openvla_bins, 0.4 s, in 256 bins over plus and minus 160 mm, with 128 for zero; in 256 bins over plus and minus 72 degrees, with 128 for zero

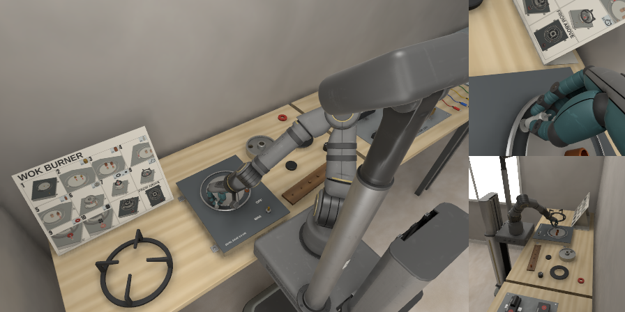R -61 160 1053, -3 70 72, -89 -34 29, 4, tips 13 31 104, 20 46 105, 5 49 105. Base. Camera 938, -1 -71 -71

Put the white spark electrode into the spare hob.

128 130 131 129 128 128 0 128 128 128 128 128 128 128 128 128 128 128 128
